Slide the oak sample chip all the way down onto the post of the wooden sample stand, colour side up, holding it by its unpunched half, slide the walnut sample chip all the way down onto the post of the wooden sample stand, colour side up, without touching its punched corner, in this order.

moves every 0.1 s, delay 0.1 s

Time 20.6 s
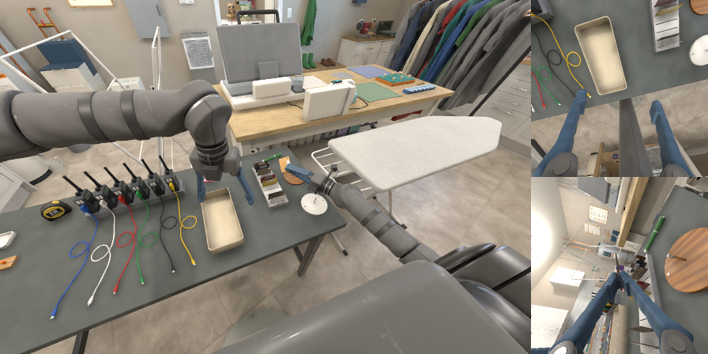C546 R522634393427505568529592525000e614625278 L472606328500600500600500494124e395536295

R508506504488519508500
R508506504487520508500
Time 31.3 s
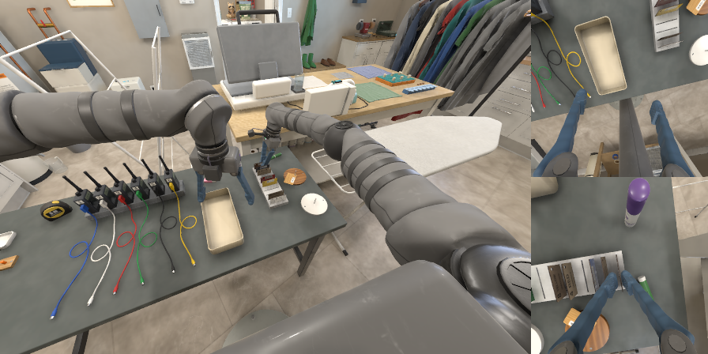C546 R496653417478597495466497594008e549571348 L472606328500600500600500494124e395536295

R500501500500500500492
hold
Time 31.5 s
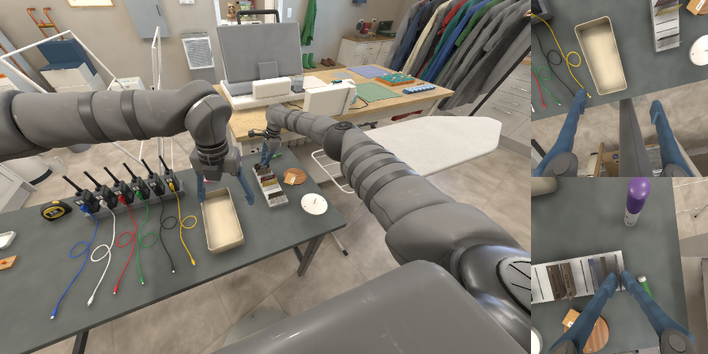C546 R496654417477597495466497594008e549571348 L472606328500600500600500494124e395536295

hold
hold
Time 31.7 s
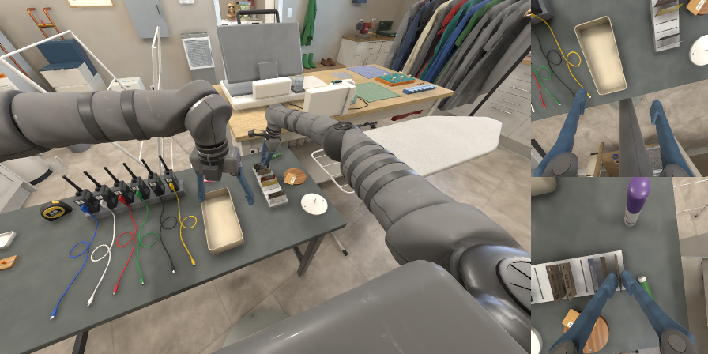C546 R496654417477597495466497594005e549572348 L472606328500600500600500494124e395536295

hold
hold
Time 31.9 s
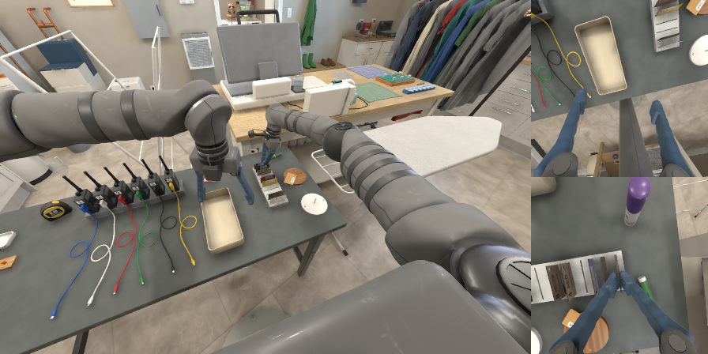C546 R496654417477597495466497594000e549572348 L472606328500600500600500494124e395536295

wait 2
R500490499e503490502
R500479499
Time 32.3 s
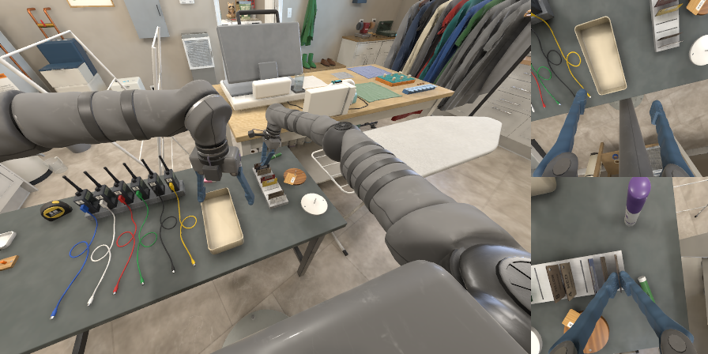C546 R496654417478597495466497594000e549571349 L472606328500600500600500494124e395536295

R501464499499502502500
R503457497497505504500
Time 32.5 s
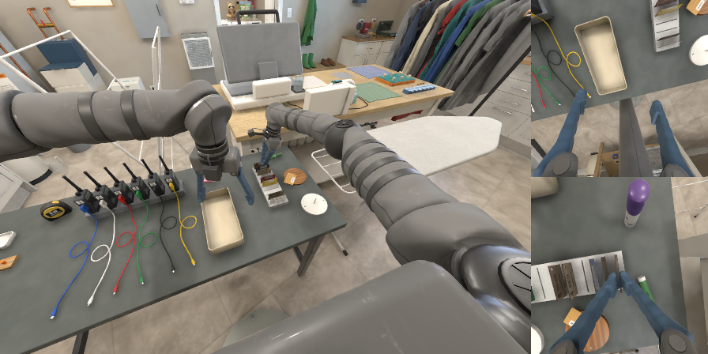C546 R496650417478597495466497594000e551567349 L472606328500600500600500494124e395536295

R504462496495510508500
R505474495493514511500
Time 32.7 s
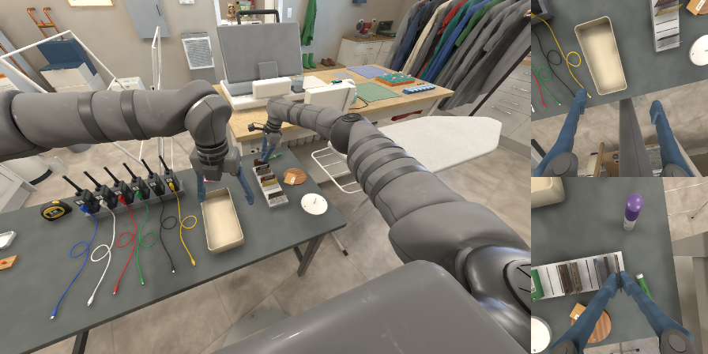C546 R497643417475597494469498595000e556563350 L472606328500600500600500494124e395536295

R506486494492517513500
R506492494492518514500
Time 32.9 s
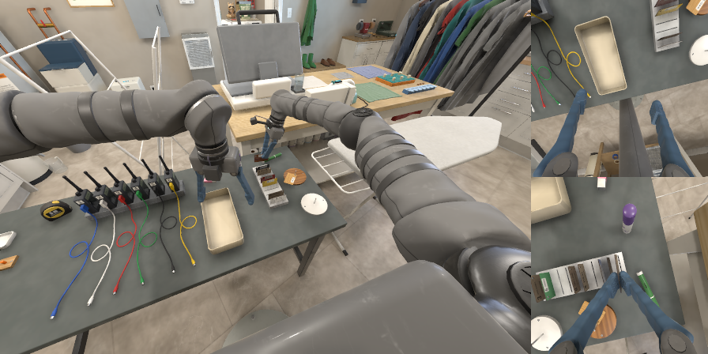C546 R498639416469595493478500597000e562563349 L472606328500600500600500494124e395536295

R506495494492519514500
R506496494492519515500
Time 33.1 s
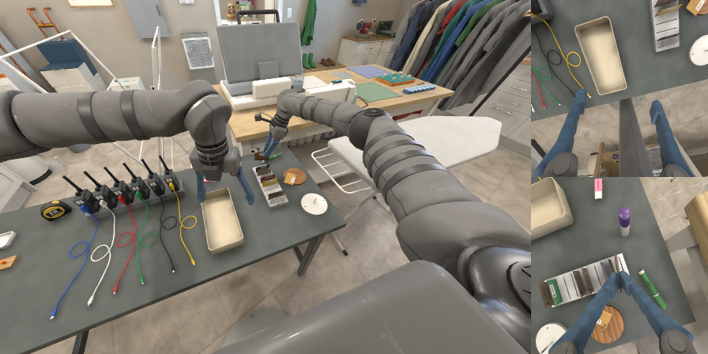C546 R499637415461592493488503599000e568564348 L472606328500600500600500494124e395536295

R506496495492519515500
R507496495492518515500
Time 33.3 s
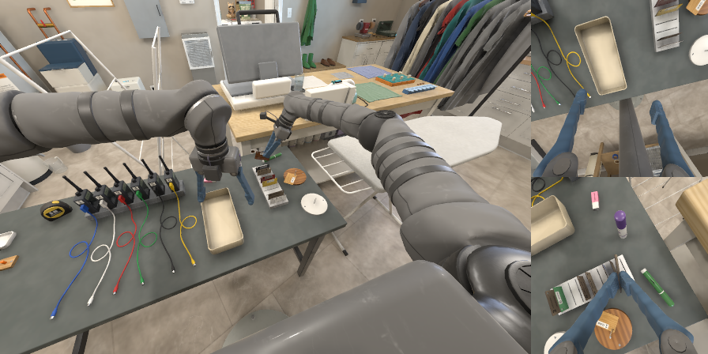C546 R500637414453588494499507600000e574565347 L472606328500600500600500494124e395536295

R507496495492518515500e536506490
R507497495492518515500
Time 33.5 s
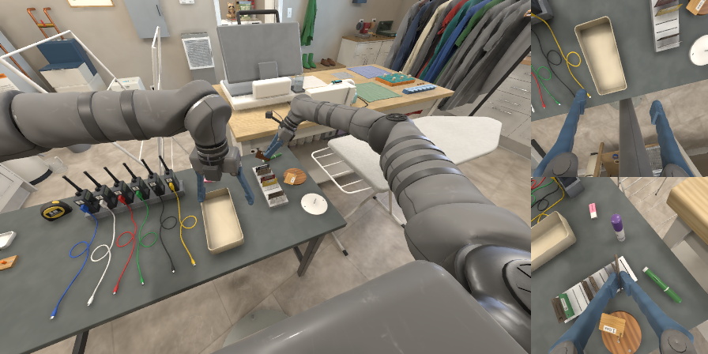C546 R501636413445583495508511599000e580566345 L472606328500600500600500494124e395536295

R507496495492519515500
R507497495492518514500
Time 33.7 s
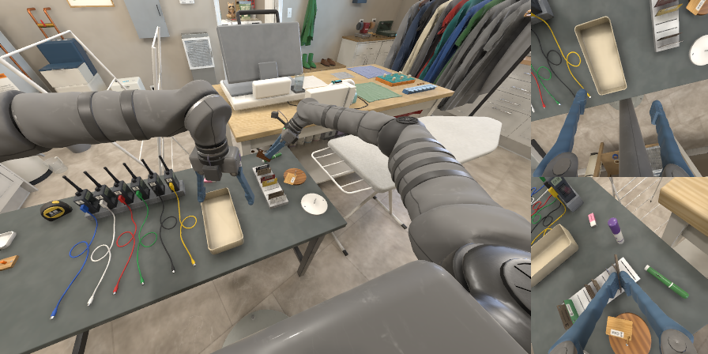C546 R502636412438578498518517597000e586567343 L472606328500600500600500494124e395536295

R506497495492518514500
R506497496492518515500
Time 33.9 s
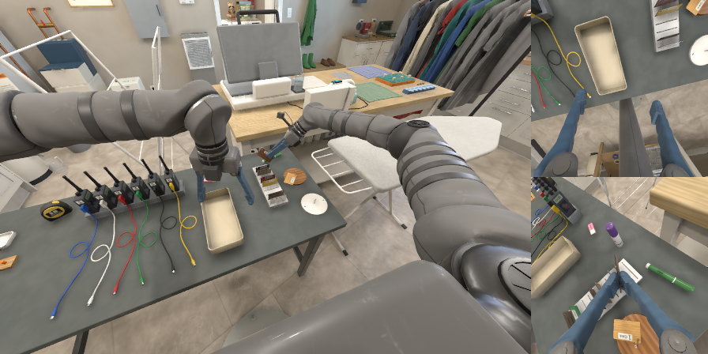C546 R503635411432573501526523594000e592568341 L472606328500600500600500494124e395536295

R507498496492519515500
R508498496492519515500
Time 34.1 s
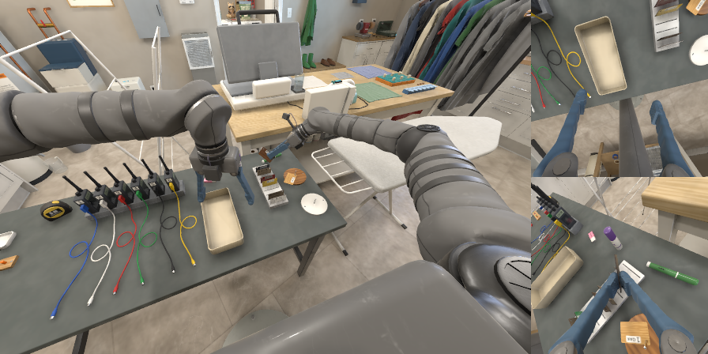C546 R504635411426567506534529589000e597570338 L472606328500600500600500494124e395536295

R508498496492519515500
R508498495492518514500
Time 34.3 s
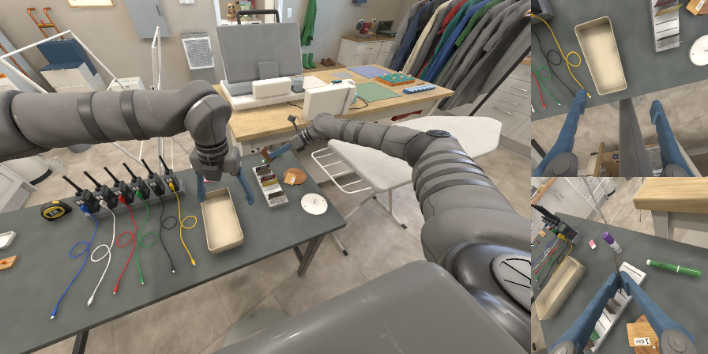C546 R505634410422561511541537584000e602572335 L472606328500600500600500494124e395536295

R507498496492518515500
R507499496492518514500
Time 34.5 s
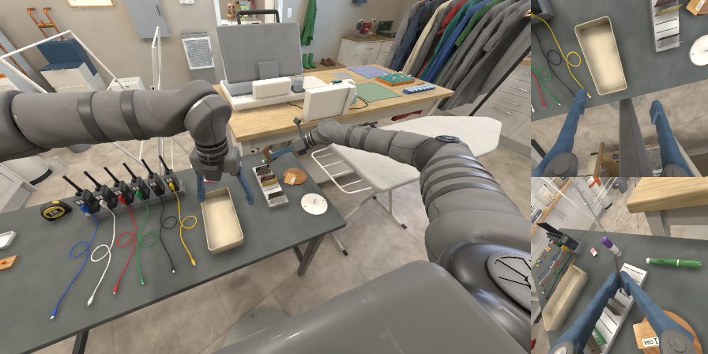C546 R506634409419555517546544577000e606574332 L472606328500600500600500494124e395536295

R508500496492519514500
R509500496492519514500e522519477
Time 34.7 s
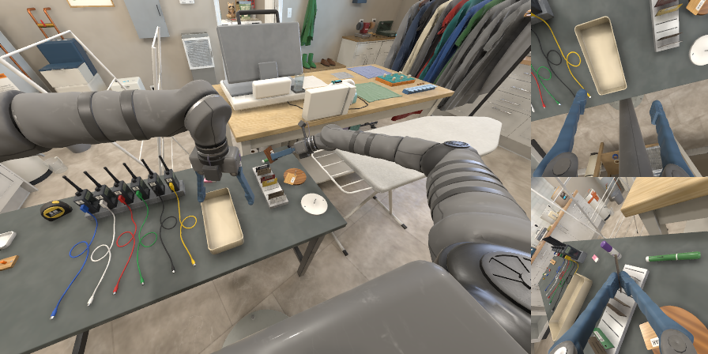C546 R507634409416550523550551570000e610575329 L472606328500600500600500494124e395536295

R508501496493519515500e520522476
R508501496493518515500e518524475
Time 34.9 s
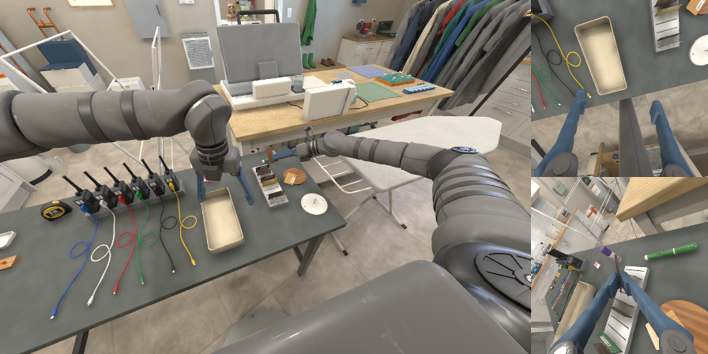C546 R509634408416544530553558562000e613579325 L472606328500600500600500494124e395536295

R509501496493518515500e516524475
R509501496492519514500e514526475
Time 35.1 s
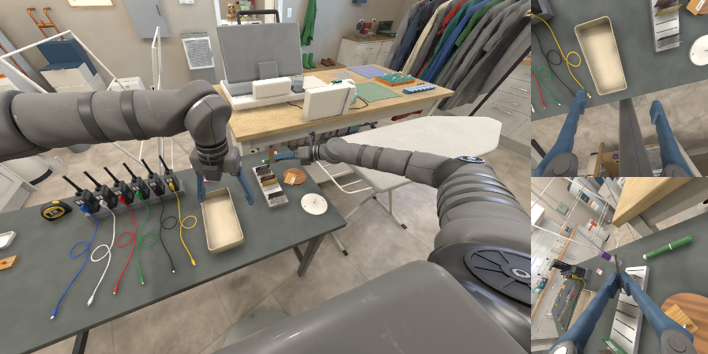C546 R510634408416539537553565554000e616582321 L472606328500600500600500494124e395536295

R509502496492519514500
R508502496492519514500
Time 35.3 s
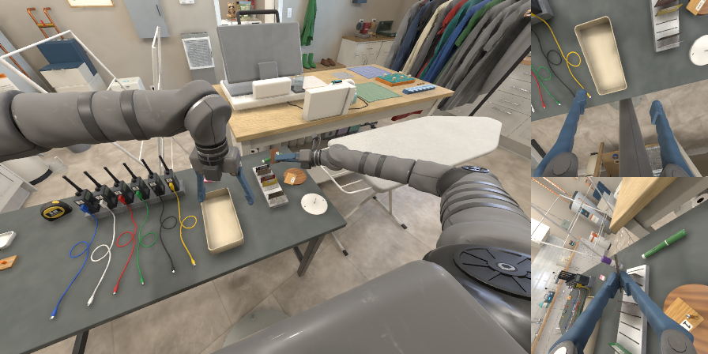C546 R512634407417534544553572545000e618586317 L472606328500600500600500494124e395536295

R508502497493519515500
R509502497493519515500
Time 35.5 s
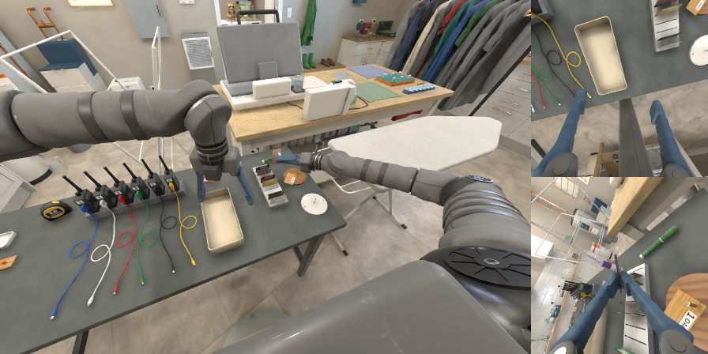C546 R513635406420530552552578535000e620590313 L472606328500600500600500494124e395536295

R509503496493519515500
R510504496492519514500
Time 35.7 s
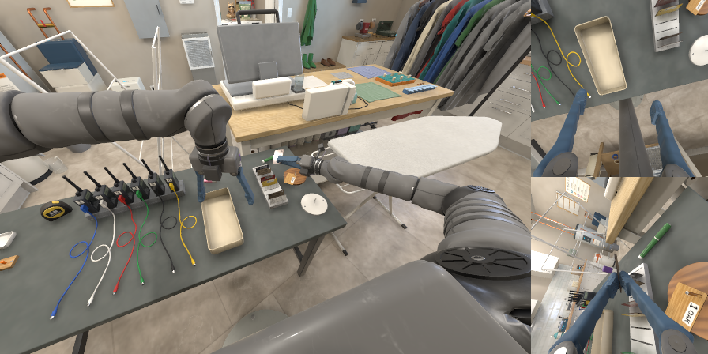C546 R514635406423525559548584527000e620596309 L472606328500600500600500494124e395536295

R510504496492519514500
R510504496492519514500
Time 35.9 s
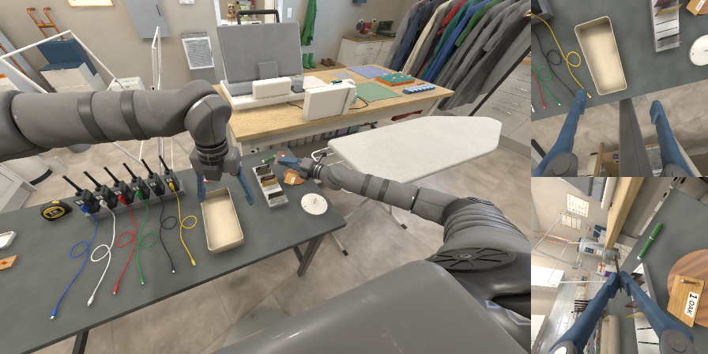C546 R516636405428522566544588518000e621601305 L472606328500600500600500494124e395536295

R510505496493519514500e494533474
R510505496493519514500e492532475
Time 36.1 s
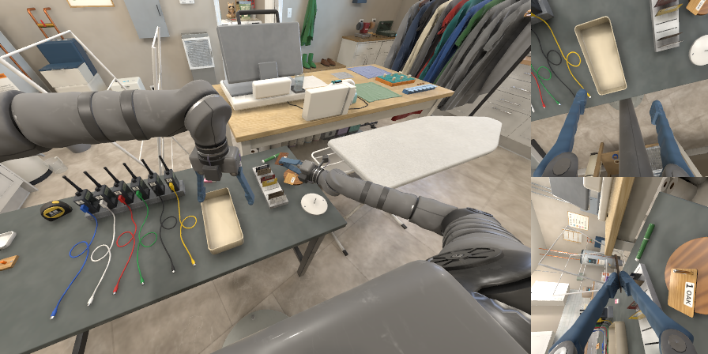C546 R517636404434520572538592509000e620606300 L472606328500600500600500494124e395536295

R510505496493519514500e489532475
R510505496492519515500e485535474
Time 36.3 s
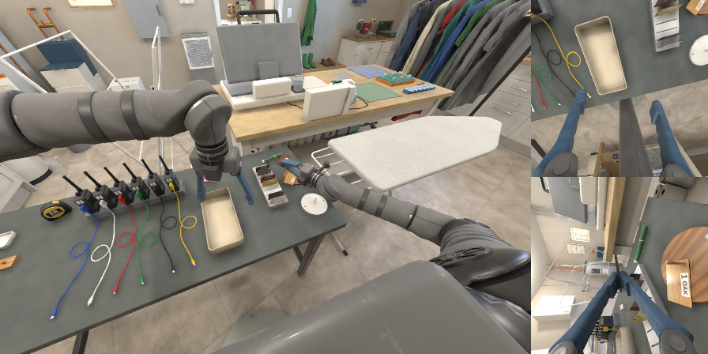C546 R519637404440518578531595502000e618611297 L472606328500600500600500494124e395536295

R510506496492519514500
R510508496493519514500
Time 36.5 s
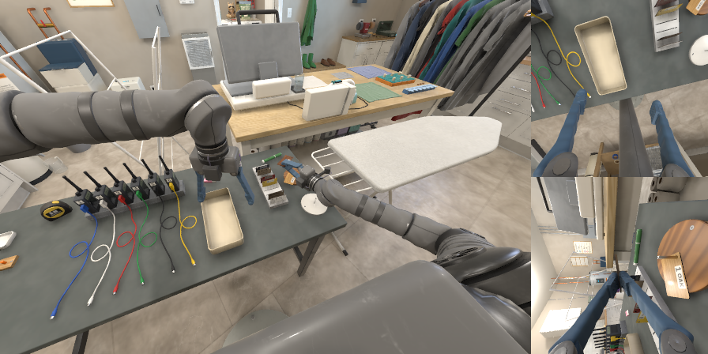C546 R521638403447517583523597494000e616616292 L472606328500600500600500494124e395536295

R509511496493518514500
R508513496493517513500
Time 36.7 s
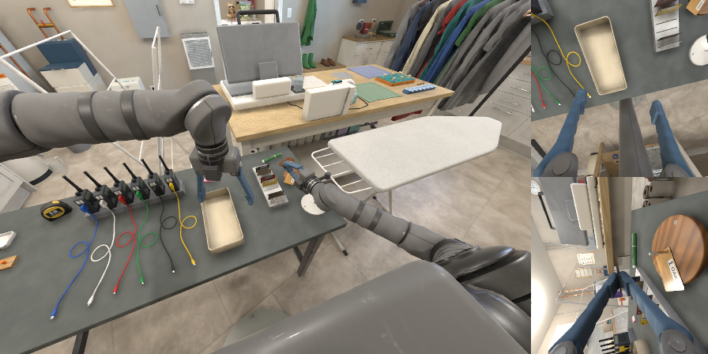C546 R522639402455517588514598488000e612622288 L472606328500600500600500494124e395536295

R507518497495513509500
R504522498497508505500
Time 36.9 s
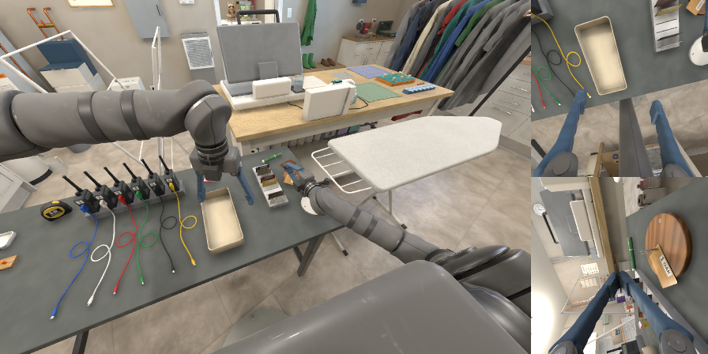C546 R524641402462518591505598483000e609626285 L472606328500600500600500494124e395536295

R502520499
R501514500
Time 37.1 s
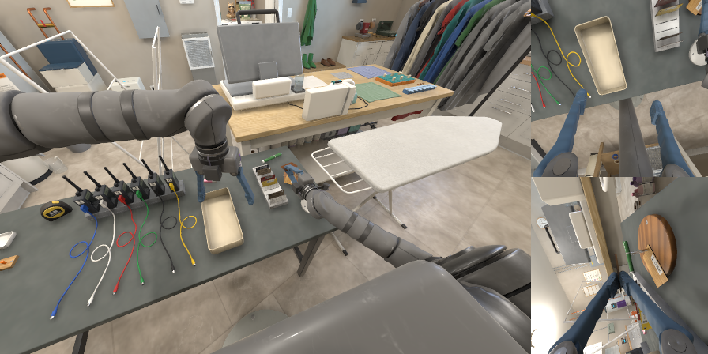C546 R524645401466518592502598481000e606629282 L472606328500600500600500494124e395536295

R500507500
hold
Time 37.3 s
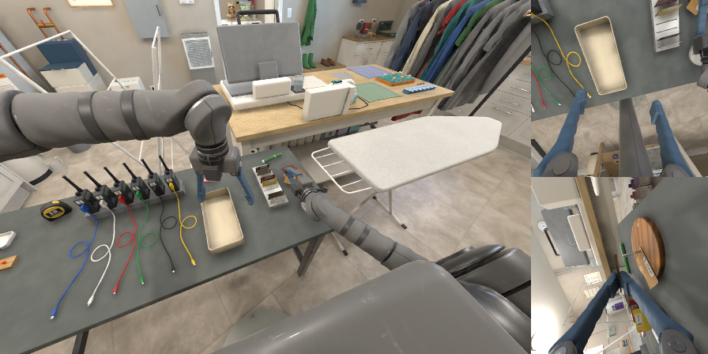C546 R524647401466518592501598481000e605630281 L472606328500600500600500494124e395536295

hold
hold
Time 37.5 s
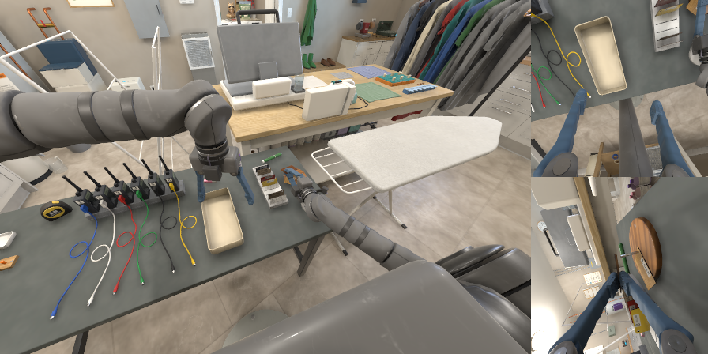C546 R524648401466518592502598481000e605630281 L472606328500600500600500494124e395536295

R501502499
R501504499
R501505499
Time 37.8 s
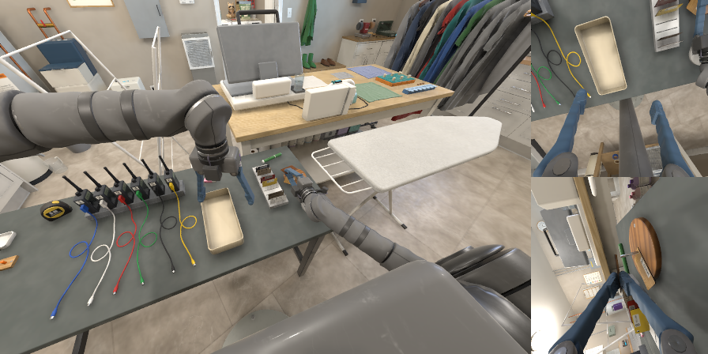C546 R525648401466518592502598481000e605631281 L472606328500600500600500494124e395536295

R501505499
R500504500
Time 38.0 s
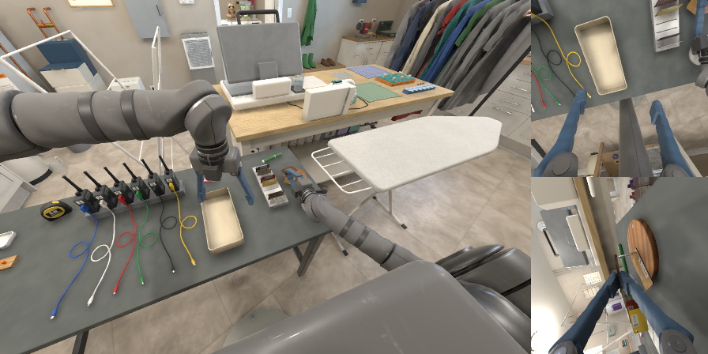C546 R525649401466518592502598481000e604631280 L472606328500600500600500494124e395536295

R500504500
R500504500
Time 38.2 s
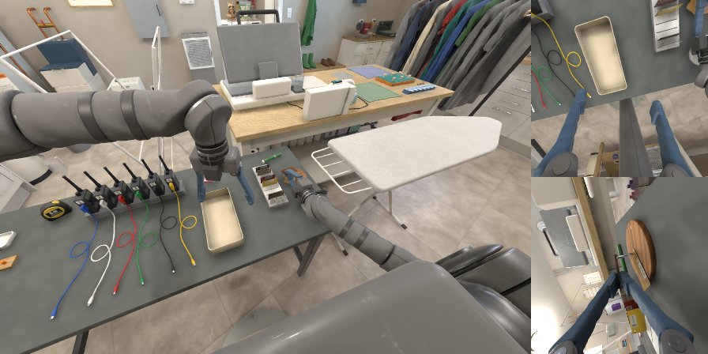C546 R525650401466518592502598481000e604631280 L472606328500600500600500494124e395536295

R500505500499500501500
R500507500498501501500
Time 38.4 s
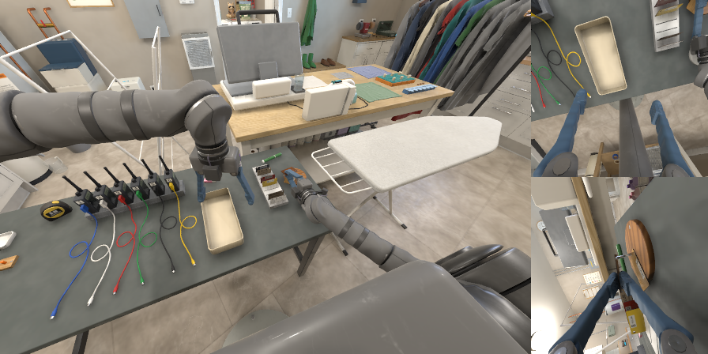C546 R525650401466518592502598481000e604632280 L472606328500600500600500494124e395536295

R500507500497501501500
R500507500496501501500
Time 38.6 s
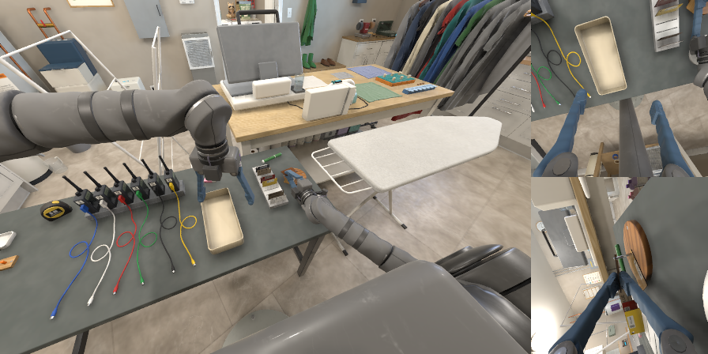C546 R525651401466519592501598480000e603632280 L472606328500600500600500494124e395536295

R500507500496501501500
R500505500497500501500
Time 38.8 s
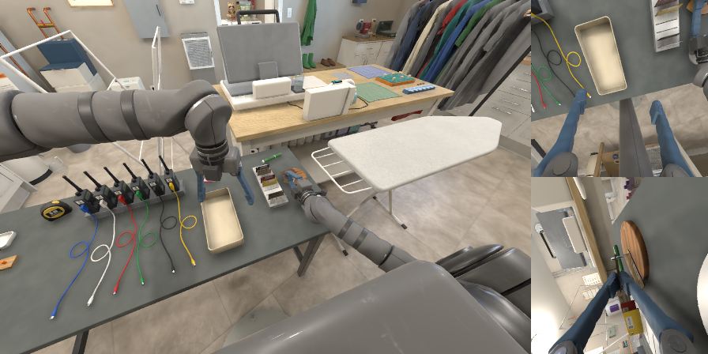C546 R525653401467521592500598478000e604631281 L472606328500600500600500494124e395536295

hold
hold
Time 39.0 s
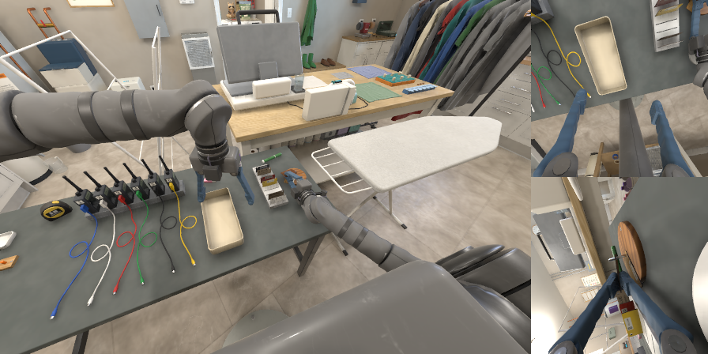C546 R525653401467522592500597476000e604631281 L472606328500600500600500494124e395536295

hold
R500500500500500500510
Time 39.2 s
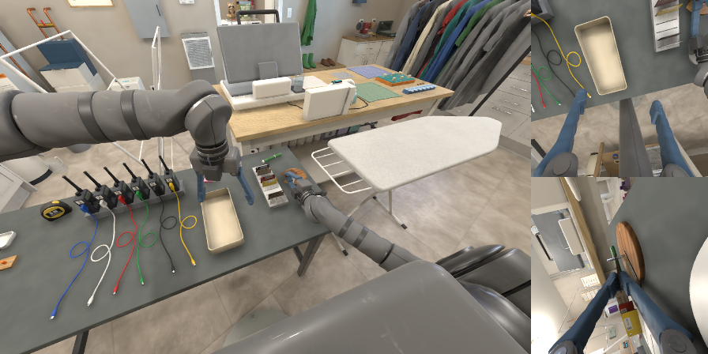C546 R525654401466522591499597476000e604631281 L472606328500600500600500494124e395536295

R500500500500500500503
R500500499
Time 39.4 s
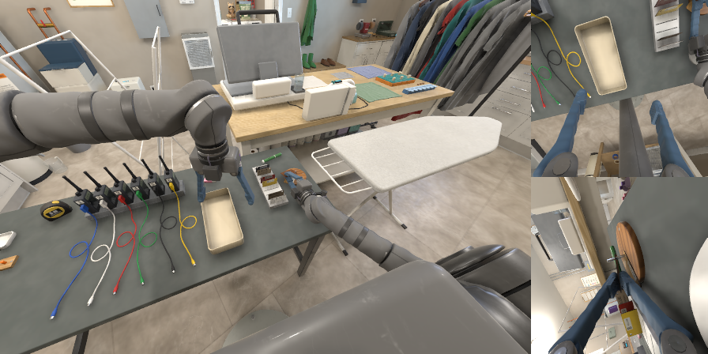C546 R525654401466522591499597476008e604631281 L472606328500600500600500494124e395536295

R502499493
R505500487
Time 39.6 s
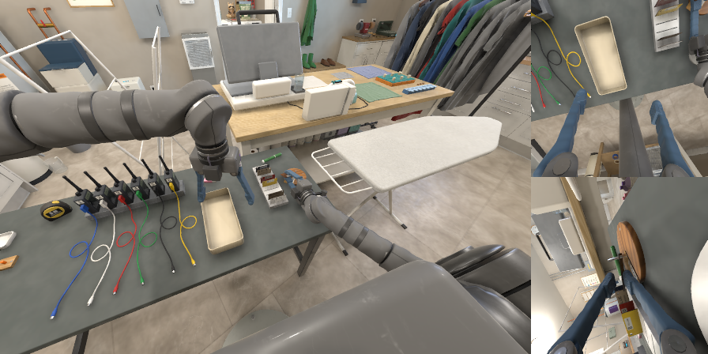C546 R525653401466522591499597476012e604631281 L472606328500600500600500494124e395536295

R508499480
R509496477
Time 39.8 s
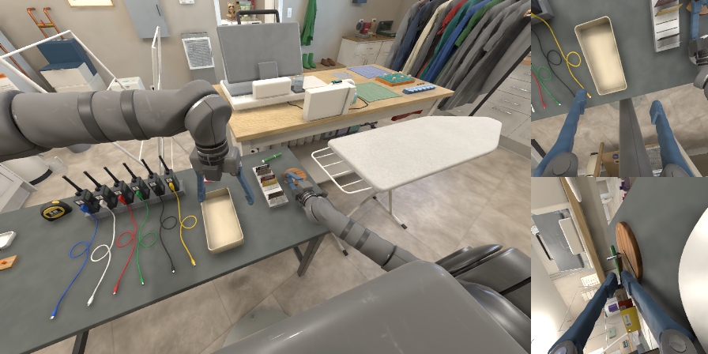C546 R526653398466522591500597476008e606631278 L472606328500600500600500494124e395536295

R507486480
R505472485500500500540
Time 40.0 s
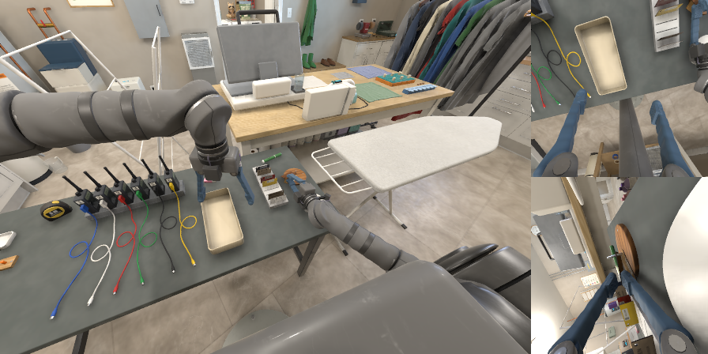C546 R528652394466523591499597476008e608630275 L472606328500600500600500494124e395536295

R504457489500500500540
R504447489500500500540
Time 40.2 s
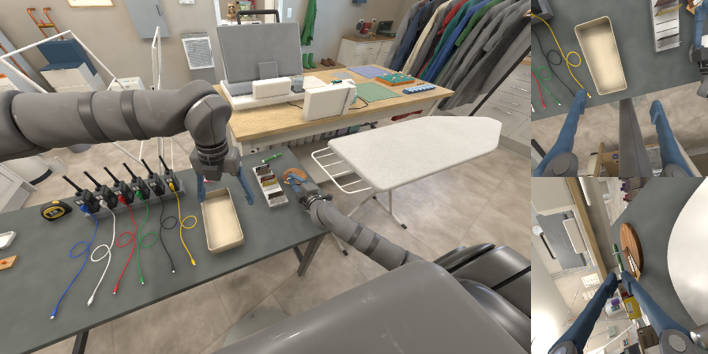C546 R528646392466522591499597476008e612626276 L472606328500600500600500494124e395536295

R504445487500500500540e528470515
R505450485500500500529e525470512
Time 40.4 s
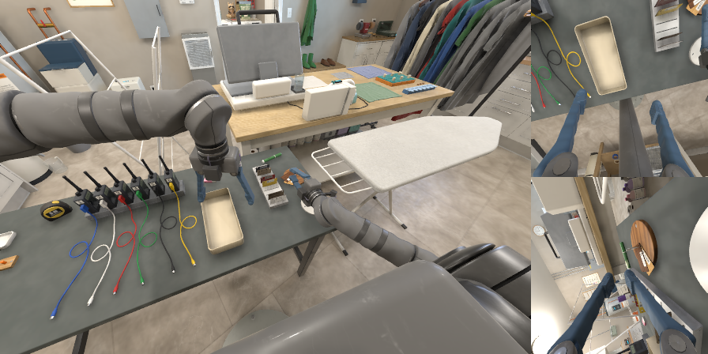C546 R529637390466523591499597476048e617622279 L472606328500600500600500494124e395536295

R504462487e520476508
R503474490
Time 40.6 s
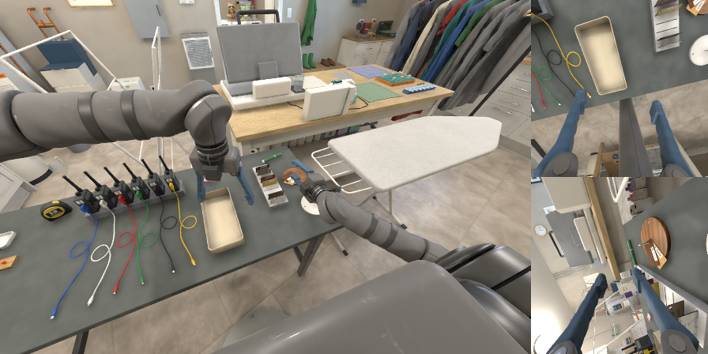C546 R530629387466523591499597476051e621617280 L472606328500600500600500494124e395536295

R502485494
hold
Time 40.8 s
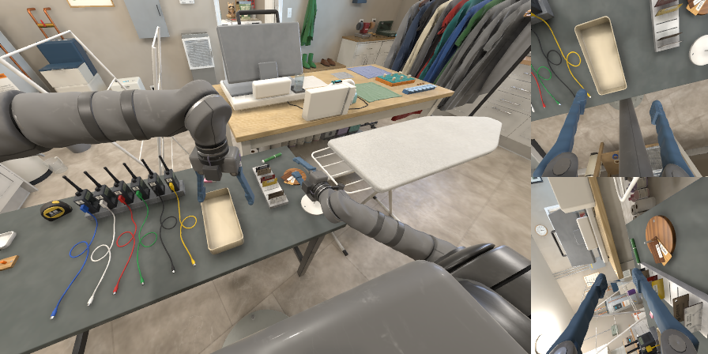C546 R530626386466523591499597476051e622615281 L472606328500600500600500494124e395536295

hold
hold
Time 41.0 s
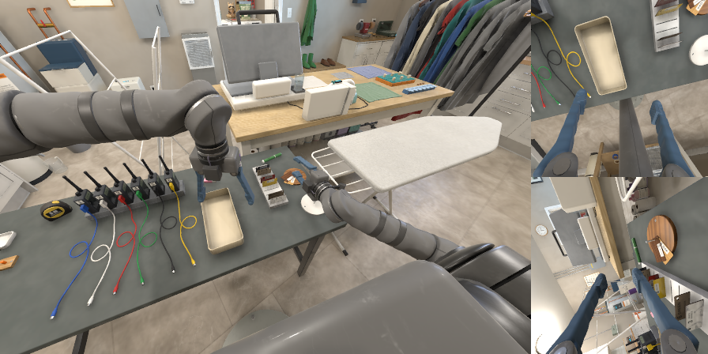C546 R530626386466523591499597476051e622615281 L472606328500600500600500494124e395536295

hold
hold
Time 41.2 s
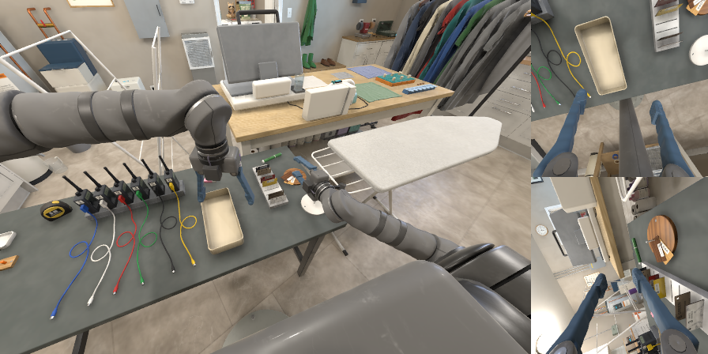C546 R530625386466523591499597476051e622615281 L472606328500600500600500494124e395536295

hold
hold
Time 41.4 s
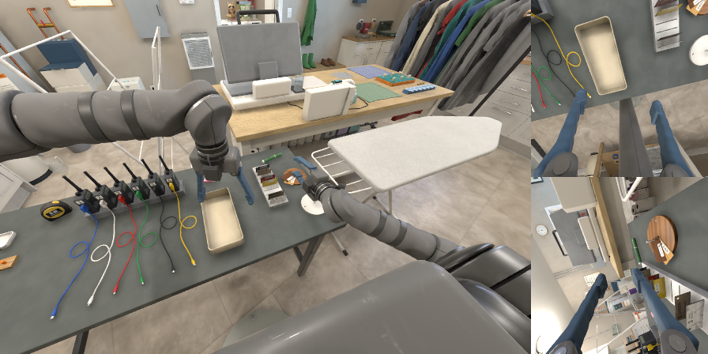C546 R530625386466523591499597476051e622615281 L472606328500600500600500494124e395536295

hold
hold
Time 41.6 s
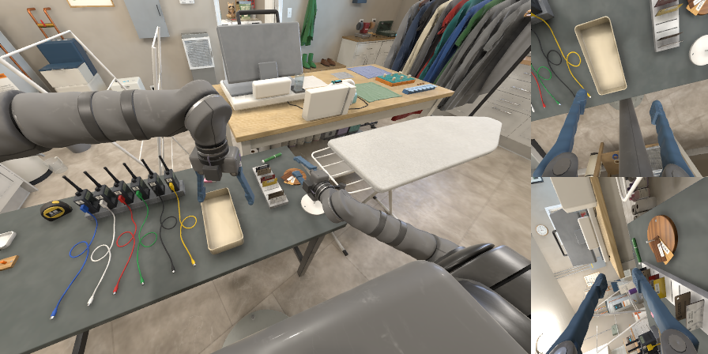C546 R530625386466523591499597476051e622615281 L472606328500600500600500494124e395536295

hold
